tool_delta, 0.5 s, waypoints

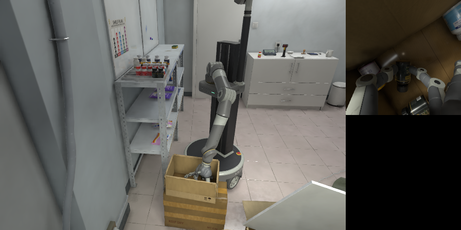R 168 1148 1108, -20 96 -17, -66 0 75, 27, tips 0 -26 176, 30 124 157, 0 24 178, -30 125 156. Base. Camera 1577, -1 46 89, 100 3 0

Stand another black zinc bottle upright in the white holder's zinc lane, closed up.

R510500495500509500493t500503499i500500500m500496499r500500500 B500500500
